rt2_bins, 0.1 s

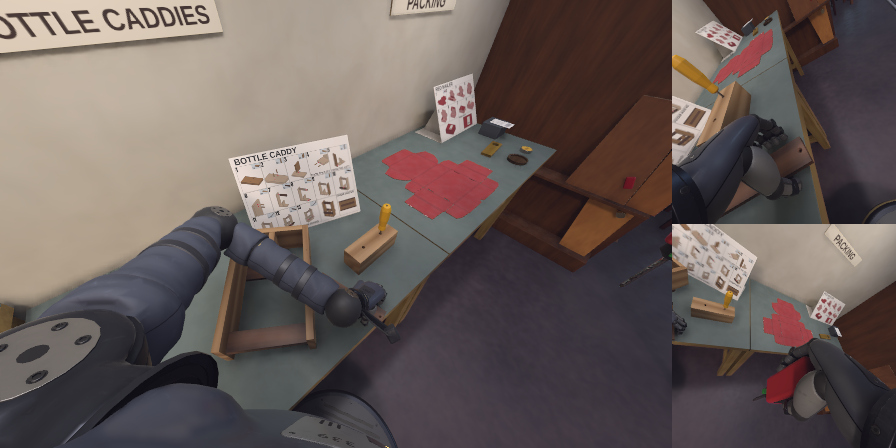R 470 -359 436, 0 0 -100, 88 48 0, 32, tips -6 22 121, 22 65 124, 5 72 125, -12 76 122, -27 68 109. L 399 16 15, 0 -9 -100, -96 28 -2, 62, tips 15 -8 124, 21 -85 125, 4 -85 125, -12 -86 122, -28 -88 109. Base. Head 20 47. Camera 126 27 646, 64 23 -73, 34 -94 0

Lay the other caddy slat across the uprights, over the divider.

0 128 128 128 128 128 128 210 128 128 128 128 128 128 128 128 128 128 128 128 128 128 128 129 131 128 128 128 128 91 128 128 128 128 128 128 128 128 128 128 128 128 128 128 128 128 128 128 128 128
